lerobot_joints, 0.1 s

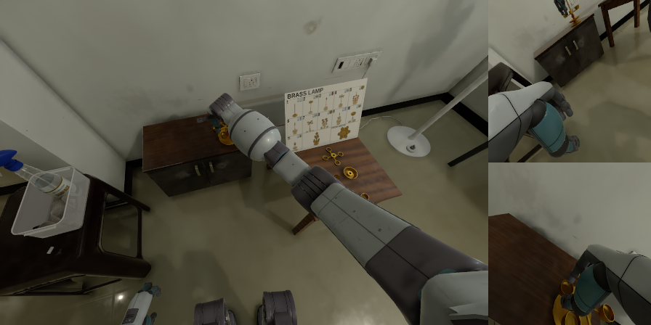R joints 75 6 -42 66 14 -59 27, 907 52 512, 2 2 -100, 98 21 2, 14, tips 22 33 153, 23 80 155, 9 56 78. L joints -22 15 9 116 21 -23 -4, 200 339 336, -1 0 -100, -100 0 1, 45, tips 21 -25 153, 30 -91 154, 6 -91 154. Torso joints 280. Base. Head -7 58. Camera 246 -8 1214, 52 -6 -85, -12 -99 0
{"right_j1.pos": 75.4, "right_j2.pos": 6.0, "right_j3.pos": -42.5, "right_j4.pos": 66.2, "right_j5.pos": 13.5, "right_j6.pos": -58.7, "right_j7.pos": 27.4, "right_grip.pos": 12, "right_thumb_x.pos": 22.0, "right_thumb_y.pos": 32.9, "right_thumb_z.pos": 152.8, "right_index_x.pos": 23.2, "right_index_y.pos": 79.7, "right_index_z.pos": 154.7, "right_middle_x.pos": 8.6, "right_middle_y.pos": 55.6, "right_middle_z.pos": 78.3, "left_j1.pos": -22.2, "left_j2.pos": 14.5, "left_j3.pos": 9.2, "left_j4.pos": 116.2, "left_j5.pos": 21.0, "left_j6.pos": -22.8, "left_j7.pos": -4.3, "left_grip.pos": 38, "left_thumb_x.pos": 21.3, "left_thumb_y.pos": -25.0, "left_thumb_z.pos": 152.7, "left_index_x.pos": 29.8, "left_index_y.pos": -90.7, "left_index_z.pos": 154.5, "left_middle_x.pos": 5.8, "left_middle_y.pos": -91.2, "left_middle_z.pos": 154.2, "t1.pos": 279.7, "forward.pos": 0.0, "left.pos": 0.0, "turn_left.pos": 0.0, "pan.pos": -7.0, "tilt.pos": 58.1}

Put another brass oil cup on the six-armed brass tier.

{"right_j1.pos": 75.4, "right_j2.pos": 5.9, "right_j3.pos": -42.5, "right_j4.pos": 66.0, "right_j5.pos": 13.5, "right_j6.pos": -58.5, "right_j7.pos": 27.4, "right_grip.pos": 0, "right_thumb_x.pos": 23.3, "right_thumb_y.pos": 43.5, "right_thumb_z.pos": 150.3, "right_index_x.pos": 25.1, "right_index_y.pos": 68.7, "right_index_z.pos": 152.0, "right_middle_x.pos": 8.6, "right_middle_y.pos": 55.6, "right_middle_z.pos": 78.2, "left_j1.pos": -22.2, "left_j2.pos": 14.5, "left_j3.pos": 9.2, "left_j4.pos": 116.2, "left_j5.pos": 21.0, "left_j6.pos": -22.8, "left_j7.pos": -4.3, "left_grip.pos": 38, "left_thumb_x.pos": 21.4, "left_thumb_y.pos": -24.8, "left_thumb_z.pos": 152.8, "left_index_x.pos": 29.8, "left_index_y.pos": -90.7, "left_index_z.pos": 154.4, "left_middle_x.pos": 5.8, "left_middle_y.pos": -91.2, "left_middle_z.pos": 154.1, "t1.pos": 279.7, "forward.pos": 0.1, "left.pos": 0.0, "turn_left.pos": 0.0, "pan.pos": -6.8, "tilt.pos": 58.1}
